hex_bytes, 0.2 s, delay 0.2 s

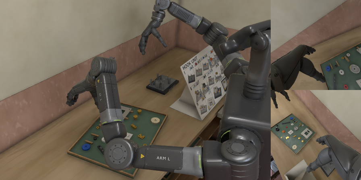R 86 525 1170, 31 86 -40, -92 38 12, 96, tips 15 -12 123, 21 106 124, 4 106 125, -13 107 122, -28 104 102. L -206 612 834, 0 100 0, 93 0 -37, 96, tips 15 12 123, 21 -106 124, 4 -106 125, -13 -107 122, -28 -104 102. Base. Camera 845, -1 55 84, 100 1 0

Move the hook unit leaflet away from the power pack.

7D87C179184E72C8C5000800800800800800800800800800800800800800800800800800800800800800000800800800800800800800800800800800800800800800800800800
